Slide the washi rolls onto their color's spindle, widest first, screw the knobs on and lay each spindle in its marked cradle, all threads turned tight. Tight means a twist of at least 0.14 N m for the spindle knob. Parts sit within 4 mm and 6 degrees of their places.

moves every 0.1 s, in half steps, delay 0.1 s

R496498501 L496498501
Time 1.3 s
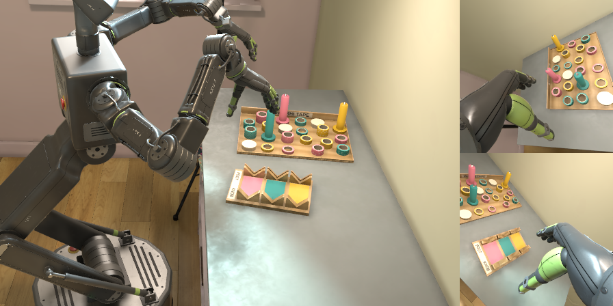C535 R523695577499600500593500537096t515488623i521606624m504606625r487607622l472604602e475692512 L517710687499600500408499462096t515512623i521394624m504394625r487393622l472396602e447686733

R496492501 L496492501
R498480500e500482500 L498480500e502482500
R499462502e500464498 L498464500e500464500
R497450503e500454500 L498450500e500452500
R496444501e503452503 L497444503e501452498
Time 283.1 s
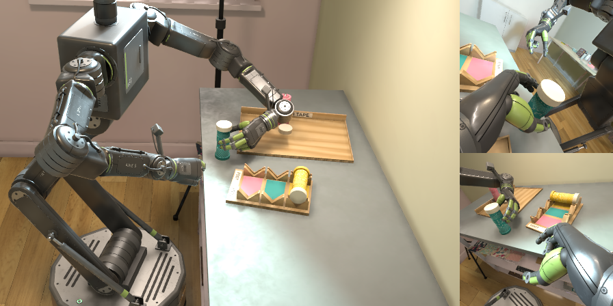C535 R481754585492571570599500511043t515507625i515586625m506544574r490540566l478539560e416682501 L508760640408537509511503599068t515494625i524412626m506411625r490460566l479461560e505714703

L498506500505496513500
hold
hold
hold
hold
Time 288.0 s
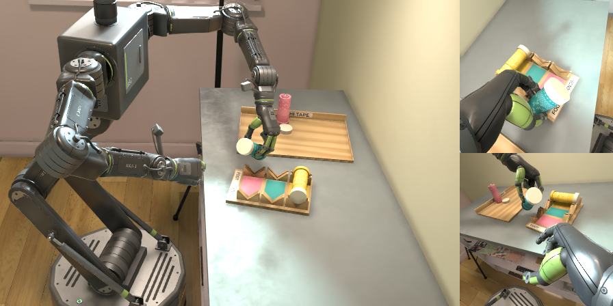C535 R481755586492571570599500511043t515507625i515586625m506544574r490540566l478539560e416683501 L531751612461592492429475566036t515480624i524429626m506429625r490458556l478459551e513678702

L518492471517478476500
L518494471517478476500e504470437
L520494471517478476500e501470432
L520494473517478476500
L518496471517480476500
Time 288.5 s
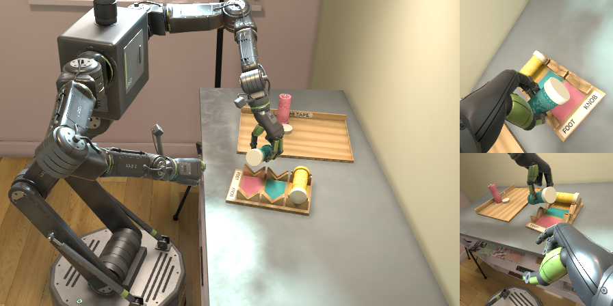C535 R481755585492571570599500511043t515507625i515586625m506544574r490540566l478539560e416683501 L538750604483599502413484547036t515480624i524429626m506429625r490458556l478459551e514670685

L518496471516480474500
L520496471516480474500
L520496471517480476500
L520504471517480476500
L516514474515480478500e481540428
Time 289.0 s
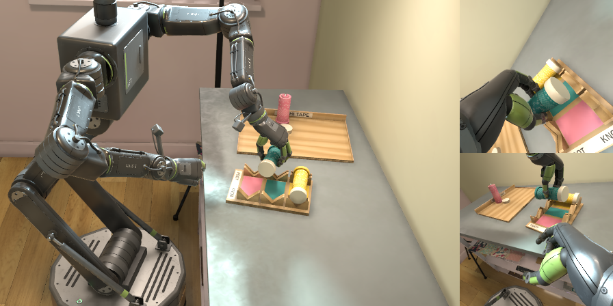C535 R481755585492571570599500511043t515507625i515586625m506544574r490540566l478539560e416683501 L544749596503599515404499530036t515480624i524429626m506429625r490458556l478459551e511670668

L510528481510486483500e488558456
L504536493e495558477
L502524501501498498500e496534493
hold
hold
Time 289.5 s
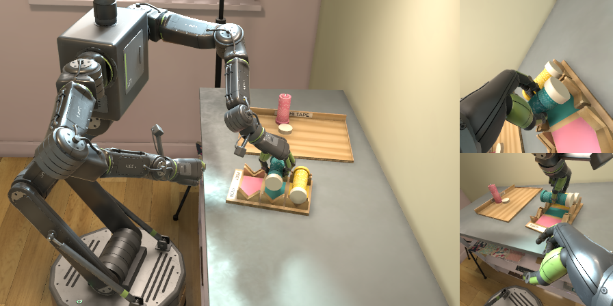C535 R481755585492571570599500511043t515507625i515586625m506544574r490540566l478539560e416683501 L547756592513596524402508520036t515480624i524429626m506429625r490458556l478459551e508681657

L496498501
hold
R499498502
hold
L500508502e499520496
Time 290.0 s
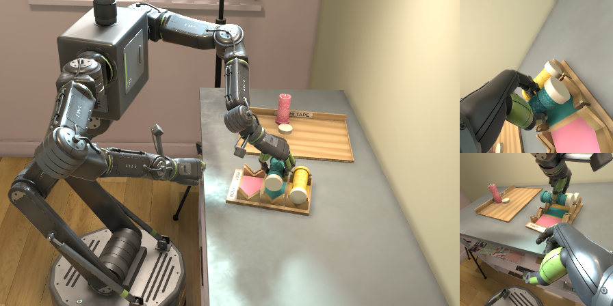C535 R481755585492571570599500511043t515507625i515586625m506544574r490540566l478539560e416683501 L547757592513596524402508520036t515480624i524429626m506429625r490458556l478459551e508681657

L502522500e498536499
L502530500500498498500e495542495
L502526500e494538493
L500520500e495528497
L499514502t501486497i499508498m501507498r499499500e497522503
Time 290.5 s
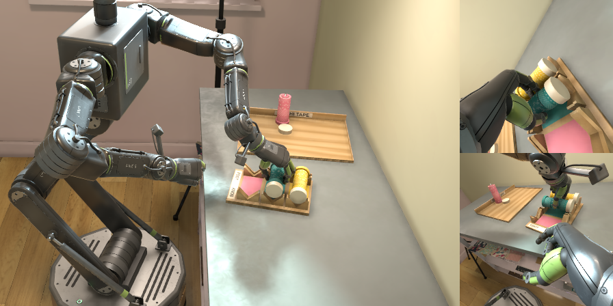C535 R481755585492571570599500511043t515507625i515586625m506544574r490540566l478539560e416683501 L548763591514596524402509519036t515480624i524429626m506429625r490458556l478459551e507689657

L499506502t500494499i499503499m500503499r500499500
Lt500501500i500499500m500499500r500501500
Lt500502500i500497500m499497500r500501500
Lt500504500i500495500m500495500
Lt500508500i500490500m500490500r500500503l500501501
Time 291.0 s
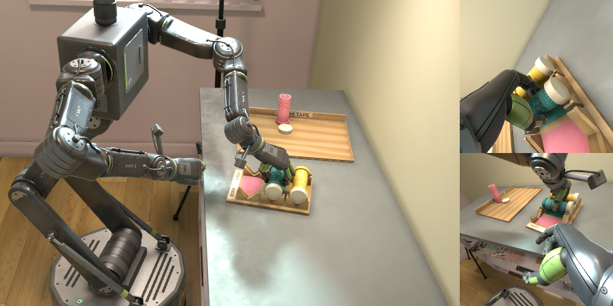C535 R481755585492571570599500511043t515507625i515586625m506544574r490540566l478539560e416683501 L547765591514596524402509519041t515483624i524427626m506427625r490458556l478459551e507692657

Li500492500m500492500r500501504l501502505
Lt500503500i500496500r500499505
Lm501499500r500501505l500501503
Lr500501504l500500502
Lt500499500r500502503l500500502
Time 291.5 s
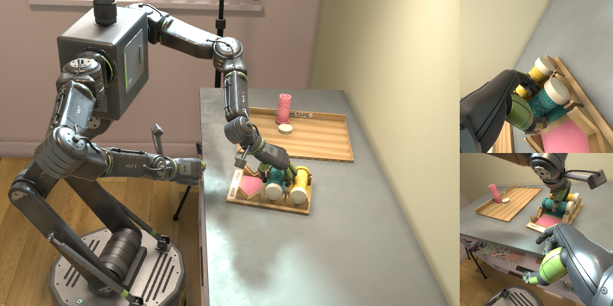C535 R481755585492571570599500511043t515507625i515586625m506544574r490540566l478539560e416683501 L547765591514596524402509519055t515489624i524419626m506419625r490459563l478461556e507692657

Lr500500502
Lr500500502l500500502
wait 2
L497476503l501500501e502498510
L498454509499502502500t500503500i500497500m500497500e509500522
L504446534499506502500e520498557
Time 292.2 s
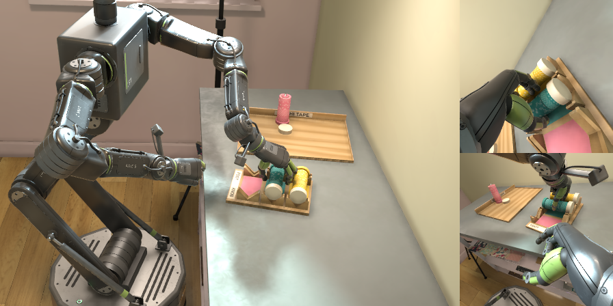C535 R481755585492571570599500511043t515507625i515586625m506544574r490540566l478539560e416683501 L547762591513596524402509519054t515488624i524419626m507419625r490460566l479461559e507692658

L511450563497510503500e527488582
L514470587495516503500
L515498599495518505500
L516512605496520507500
L516514605496520507500
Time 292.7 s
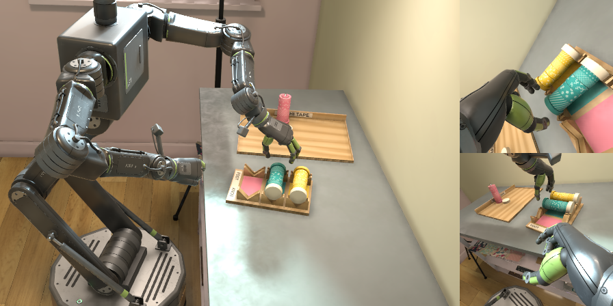C535 R481755586492571570599500511043t515507625i515586625m506544574r490540566l478539560e416683501 L551755611512597519405506531060t515491624i524416626m507416625r490460566l479461559e513690682

L516512603495518505500e488492616
L516512603495518505500e480486609
L516512603496520507500
L516512605496520507500
L516512603495518505500
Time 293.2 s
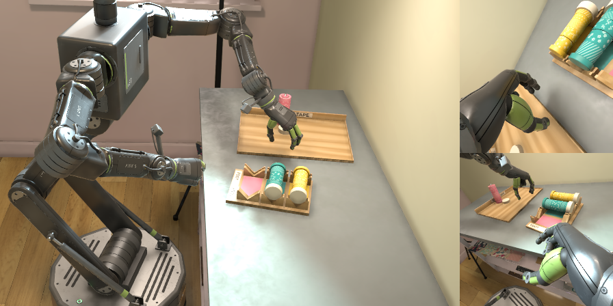C535 R481755586492571570599500511043t515507625i515586625m506544574r490540566l478539560e416683501 L556759642509599512413502550060t515491624i524416626m507416625r490460566l479461559e508688719

L516512605495518505500e458486584
L516514605494520508500
L518512603493520506500
L517512601495520505500
L517512599497518505500
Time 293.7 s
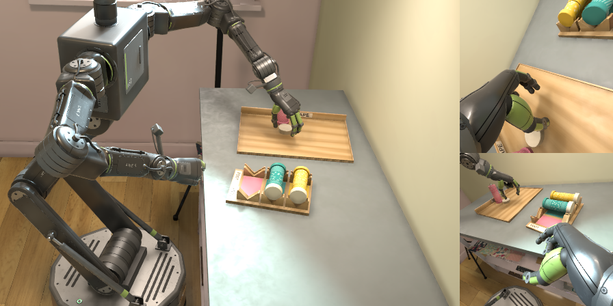C535 R481755586492571570599500511043t515507625i515586625m506544574r490540566l478539560e416683501 L561763667505600506422501563060t515491624i524416626m507416625r490460566l479461559e498686735

L515508581497514503500
L509504555497512503500e485498516
L502502528
hold
hold
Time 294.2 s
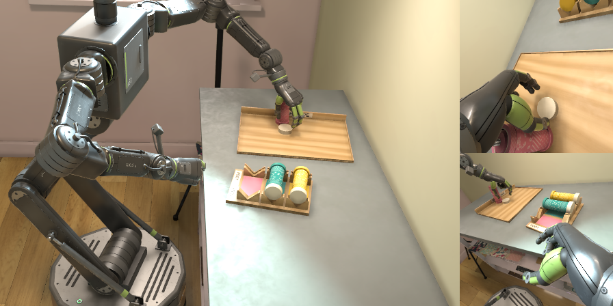C535 R481755586492571570599500511043t515507625i515586625m506544574r490540566l478539560e416683501 L564765683503600503429500571060t515491624i524416626m507416625r490460566l479461559e492685742

hold
hold
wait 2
L498498499
hold
hold
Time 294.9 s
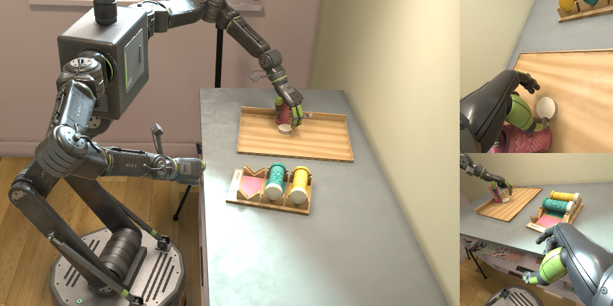C535 R481755586492571570599500511043t515507625i515586625m506544574r490540566l478539560e416683501 L563765682503600503429500571060t515491624i524416626m507416625r490460566l479461559e492685742

hold
L497512503500502500500
L497524505502506500500
L499530502
L500526500t500493500i500506500m500506500
L498520500t500487500i500512500m500512500
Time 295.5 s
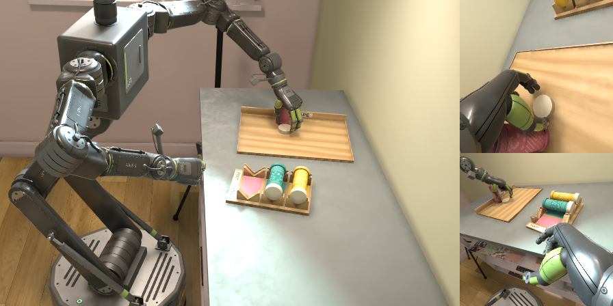C535 R481755586492571570599500511043t515507625i515586625m506544574r490540566l478539560e416683501 L563770683503600504431499573060t515491624i524416626m507416625r490460566l479461559e493687741

L498512500500500498500i500512500m500512500
L498506500t500497500i500501500m500501500
Lt501487498i499502499m499504498r500499498l500500498
Lt502475494i499507498m499509496r500500497
Lt502472493i499511498m499513496l500500497
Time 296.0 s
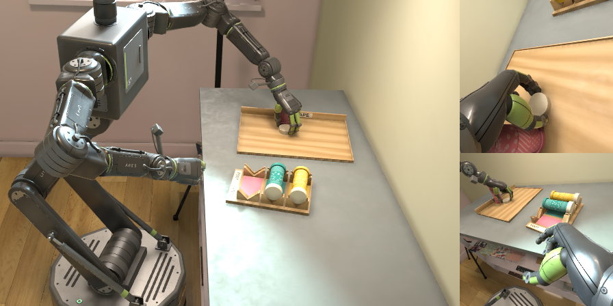C535 R481755586492571570599500511043t515507625i515586625m506544574r490540566l478539560e417683501 L563773683504600503431500573045t515483624i524424625m506422625r490460565l479461558e493689741

Lt502472493i499514498m500517496r500500497
Li499515497r500500497l501499498
Lr500500497l501499498
Lr500500497l501499498
L499498502
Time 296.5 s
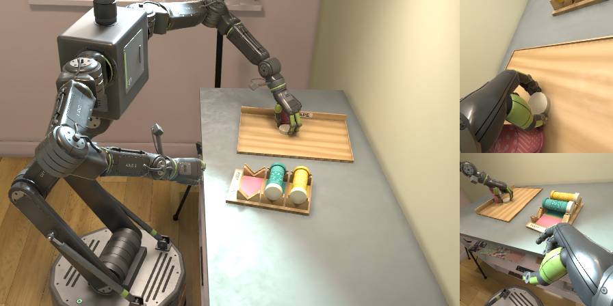C535 R481755586492571570599500511043t515507625i515586625m506544574r490540566l478539560e416683501 L563773683504600503431500573043t515482624i524425625m506422625r490460560l479460555e493689741

L498480500i498512498r500499497l500500498
L497454497
L498422492500498500500l500500498
L498404490500494500500e491454514
L497406495500484500500t501472492i498513497r499499499l500499499
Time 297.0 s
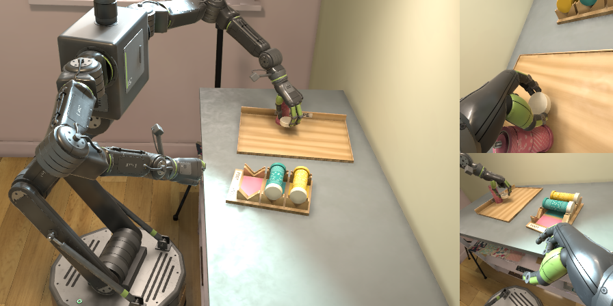C535 R481755586492571570599500511043t515507625i515586625m506544574r490540566l478539560e416683501 L563761682504600503430500572043t515482624i524425625m506422625r491459557l479460552e492685743

L496420499500472500500
L495448503498466500500
L496472507498464500500r500499499l500499499
L496486509500462500500
L496488509500462500500
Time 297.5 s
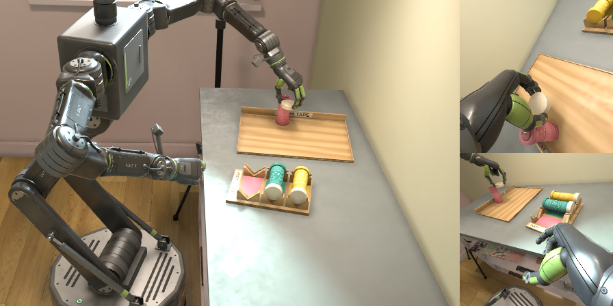C535 R481755586492571570599500511043t515507625i515586625m506544574r490540566l478539560e416683501 L563747682503600504413501550043t515482624i524425625m506422625r490458556l478458551e489677746

L496490509498462500500
L496490509498462499500
L496490509500464498500
L496490511500464500500
L496488511498462500500e508492492
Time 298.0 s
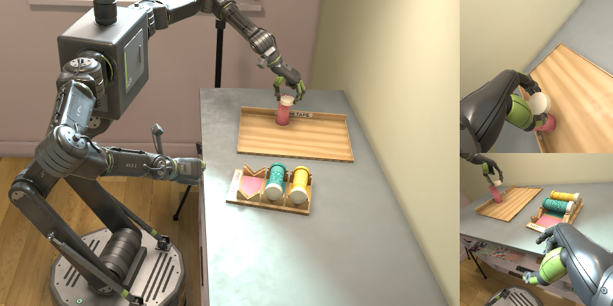C535 R481755586492571570599500511043t515507625i515586625m506544574r490540566l478539560e416683501 L562744685502600504401502517043t515482624i524425625m506422625r490458556l478458551e489677746

L496488509498464500500
L496488507500464500500
L494490510500464500500
L494490512500462500500
L496490511500462500500
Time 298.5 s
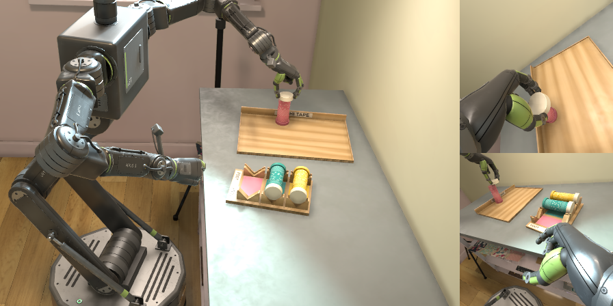C535 R481755586492571570599500511043t515507625i515586625m506544574r490540566l478539560e416683501 L561741688501600504402502478043t515482624i524425625m506422625r490458556l478458551e492676742

L496490509498464500500
L496490509498464500500e513490485
L496488511500464500500
L496488511500464500500
L496488511500464498500
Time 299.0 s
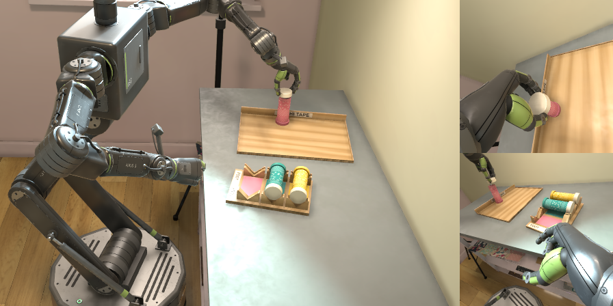C535 R481755586492571570599500511043t515507625i515586625m506544574r490540566l478539560e416683501 L561739690500600503414502449043t515482624i524425625m506422625r490458556l478458551e495675739

L496490511500462500500
L496490509500464500500
L496490511500464500500
L494490512498464500500
L494490512498462500500e514496480
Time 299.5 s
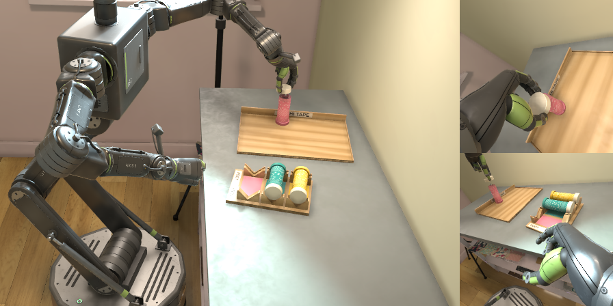C535 R481755586492571570599500511043t515507625i515586625m506544574r490540566l478539560e416683501 L560737693500600502440502420043t515482624i524425625m506422625r490458556l478458551e500675734

L494490512500462500500e512492481
L496488511500464500500
L496490511500464500500
L496488511500464498500
L496490511500464498500e510496483
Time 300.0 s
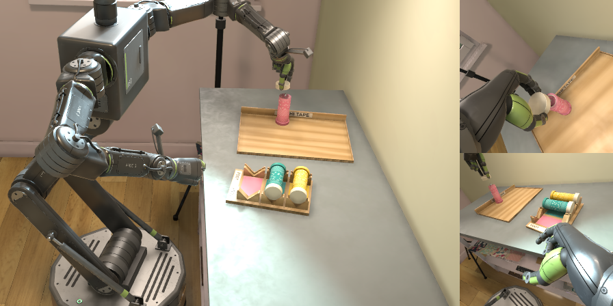C535 R481755586492571570599500511043t515507625i515586625m506544574r490540566l478539560e416683501 L560734696500600502471502404043t515482624i524425625m506422625r490458556l478458551e503674729

L494490512498464500500e508478482
L495490514498462500500e509468477
L496488511500462500500e509470475
L496488511500462500500e507476478
L494490512498464500500e507490484
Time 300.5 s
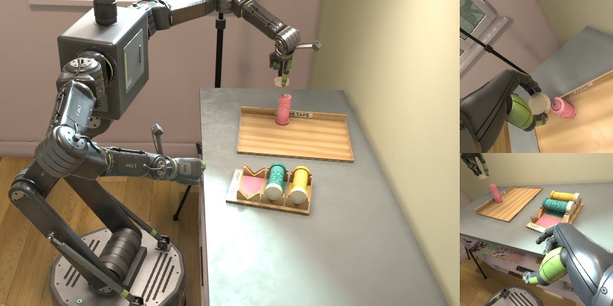C535 R481755586492571570599500511043t515507625i515586625m506544574r490540566l478539560e416683501 L559732699500600501502501400043t515482624i524425625m506422625r490458556l478458551e504669724

L495496514498464500500e505494486
L494506512500466500500e507496484
L498524509500476500500e507506486
L497538505500488500500e508518490
L499526502e501512498
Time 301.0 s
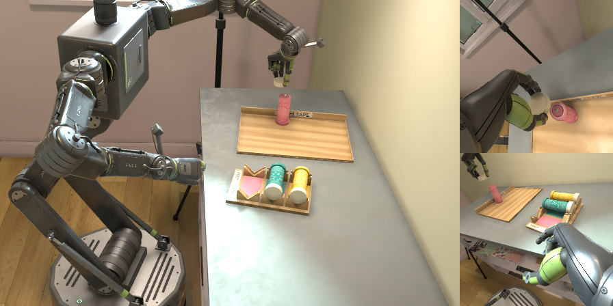C535 R481755586492571570599500511043t515507625i515586625m506544574r490540566l478539560e416683501 L558735702500600500530500405043t515482624i524425625m506422625r490458556l478458551e506667720

hold
L498498500t500472493r500499500
hold
L500498500
L513502495497500505500
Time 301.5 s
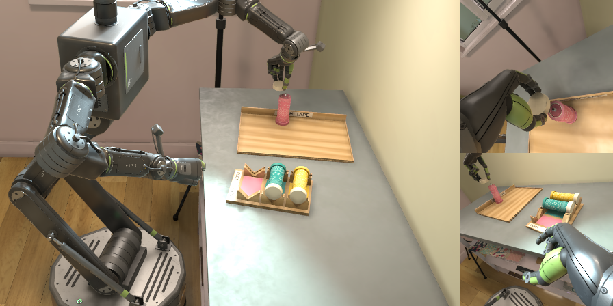C535 R481755586492571570599500511043t515507625i515586625m506544574r490540566l478539560e416683501 L558738702500600500531500405043t513482624i524425625m506422625r490457556l478458551e507669720

L524508490496500509500
L524514488498500509500t503471492
L519516492499500506500
L507514496
L500510500498500500500
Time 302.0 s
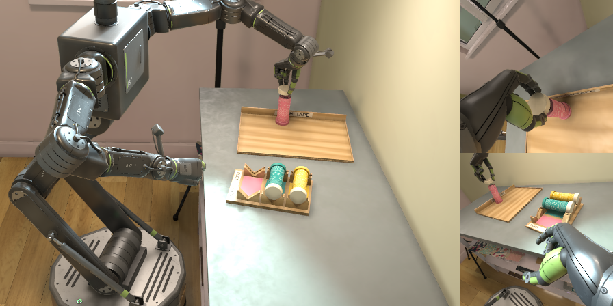C535 R481755586492571570599500511043t515507625i515586625m506544574r490540566l478539560e416683501 L564742699493600499531501405043t513482624i524426625m506422625r490457556l478458551e510673711

L498510500
L499508502t504471493m500517495
L498508500
hold
hold
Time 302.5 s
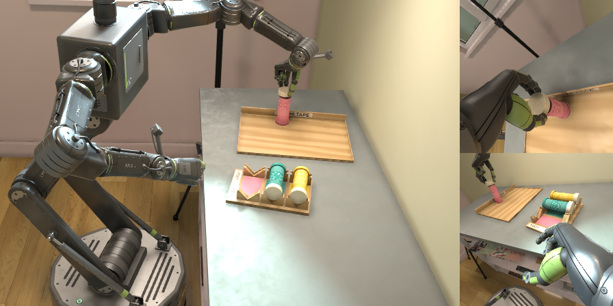C535 R481755585492571570599500511043t515507625i515586625m506544574r490540566l478539560e416683501 L563743699493600498531500405043t513482624i524426625m506423625r490457556l478458551e510674711

L499504502
L499498502
L499496502
L501494504
hold
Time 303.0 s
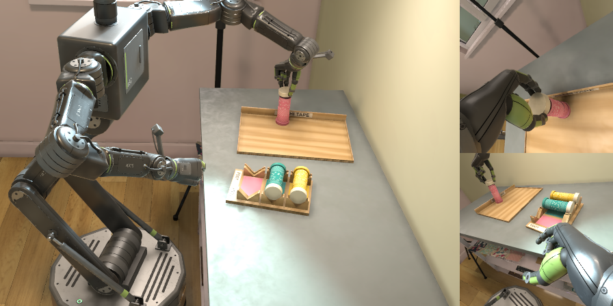C535 R481755586492571570599500511043t515507625i515586625m506544574r490540566l478539560e416683501 L564742699493600498531500405043t514482624i524426625m506423625r490457556l478458551e510674711

hold
L496496501
hold
Lt504470492i498511498m500516496
L500500502496500507500
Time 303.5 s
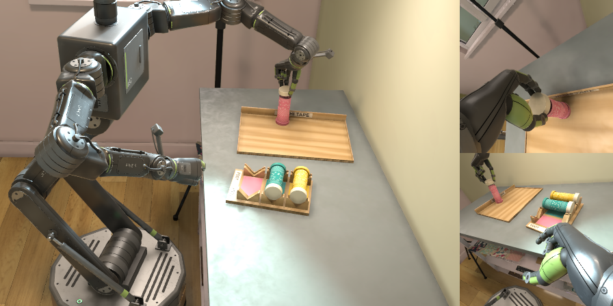C535 R481755586492571570599500511043t515507625i515586625m506544574r490540566l478539560e416683501 L564742699493600498531500405043t514482624i524426625m506423625r490457556l478458551e510674712

L500500502493500514500
L499502502
L499502502499500504500
L499504502
L498504500
